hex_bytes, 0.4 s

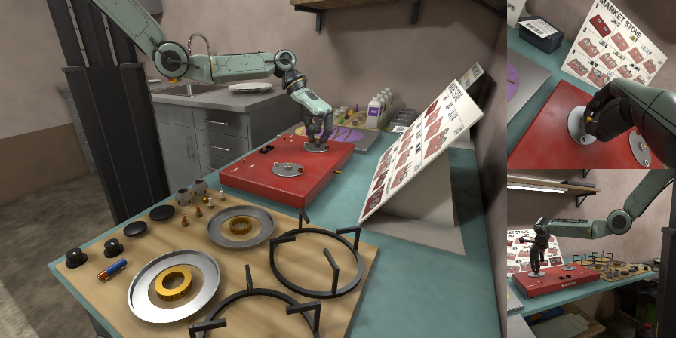R 197 289 828, 1 100 0, 71 0 -70, 9, tips 15 43 148, 31 69 149, 7 72 150, -13 50 70. Base. Camera 373, -2 43 90, 100 4 0

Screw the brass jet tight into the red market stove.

80A80C7F77FC7EDD54FFF80D7F880A80080080080080080080080A7DC800800800
